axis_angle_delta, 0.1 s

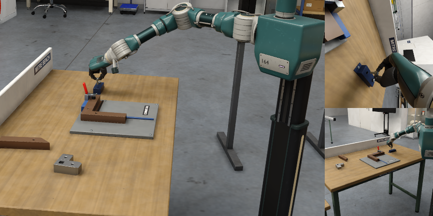R 371 -764 75, -32 -44 -84, 77 -64 4, 1, tips 15 35 123, 16 59 124, 7 45 63, -10 43 56, -22 42 51. Base. Camera 1594 1022 793, -63 -68 -37, -75 66 5

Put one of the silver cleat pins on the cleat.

position: 0.3 0.3 4.7; rotation: 0.13 0.93 -0.34 0.1; gripper: 0.0; thumb: 0.1 0.4 -0.1; index: 0.1 -0.6 -0.2; middle: 0.0 0.0 -0.1; ring: 0.0 0.0 0.0; little: 0.0 0.0 0.0
base: 0.0 0.0 0.0
